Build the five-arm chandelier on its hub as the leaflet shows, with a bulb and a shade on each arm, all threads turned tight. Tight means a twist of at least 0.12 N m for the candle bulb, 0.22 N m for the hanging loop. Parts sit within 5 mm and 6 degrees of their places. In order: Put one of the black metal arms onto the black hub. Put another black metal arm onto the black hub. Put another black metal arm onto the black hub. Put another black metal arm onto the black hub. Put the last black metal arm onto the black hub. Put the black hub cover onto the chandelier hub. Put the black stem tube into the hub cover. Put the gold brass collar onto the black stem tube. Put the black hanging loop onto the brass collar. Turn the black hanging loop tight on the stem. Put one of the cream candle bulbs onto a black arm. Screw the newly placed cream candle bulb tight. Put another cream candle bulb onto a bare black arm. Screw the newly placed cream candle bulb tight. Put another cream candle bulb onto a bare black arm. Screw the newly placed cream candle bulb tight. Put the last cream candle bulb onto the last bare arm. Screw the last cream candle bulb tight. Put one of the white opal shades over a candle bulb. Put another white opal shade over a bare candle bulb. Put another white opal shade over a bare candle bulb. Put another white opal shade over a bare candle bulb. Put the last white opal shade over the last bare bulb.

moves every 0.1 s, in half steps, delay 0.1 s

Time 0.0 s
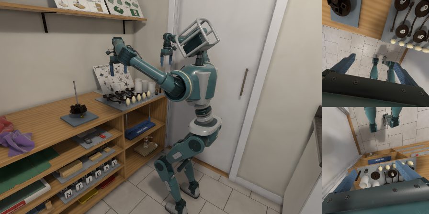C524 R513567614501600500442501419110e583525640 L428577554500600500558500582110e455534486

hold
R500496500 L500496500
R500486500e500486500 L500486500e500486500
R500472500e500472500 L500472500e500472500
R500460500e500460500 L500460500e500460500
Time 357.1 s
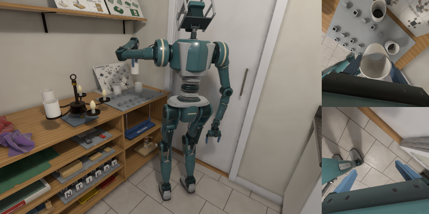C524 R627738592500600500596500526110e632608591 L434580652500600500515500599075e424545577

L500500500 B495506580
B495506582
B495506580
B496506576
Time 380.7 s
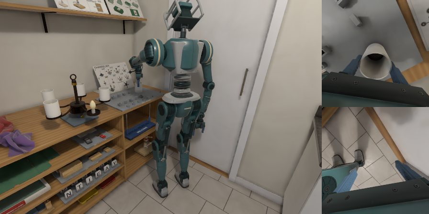C524 R603738624500600500588500547110e610608622 L446636688500600500492500600076e448565615

L495442491
L488420479501500498500
L478406458
L466408437
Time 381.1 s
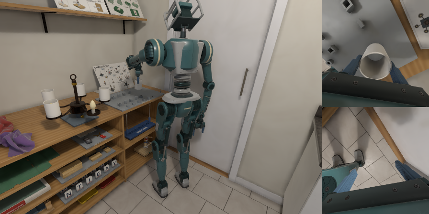C524 R603738624500600500588500547110e610608622 L444622685500600501493499600076e436560608

L461412425
L457418419
L455422414
L455424414
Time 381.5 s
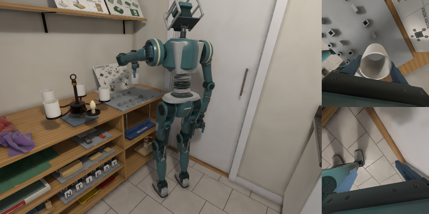C524 R603738624500600500588500547110e610608622 L436604669500600501492499600076e421555593

L453426413
L455426414
L459430420
L463438429e472462435
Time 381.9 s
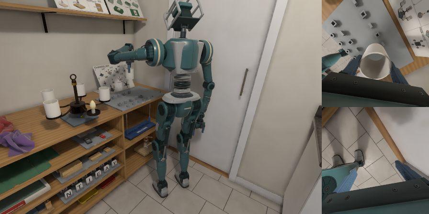C524 R603738624500600500588500547110e610608622 L427589650500600501492499600076e412549577

L474456449
L484472470
L493488488500502500500
hold
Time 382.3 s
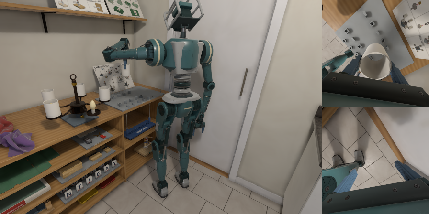C524 R603738624500600500588500547110e610608622 L422581641500600500492500600076e409545570

hold
hold
B499501503
L500498500 B497505511
B493510524
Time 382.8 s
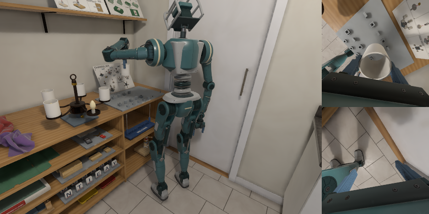C524 R602738624500600500588500548110e609608622 L422581640500600500492500600076e409545567

B490515537
B486520549
B483524558
B481527566
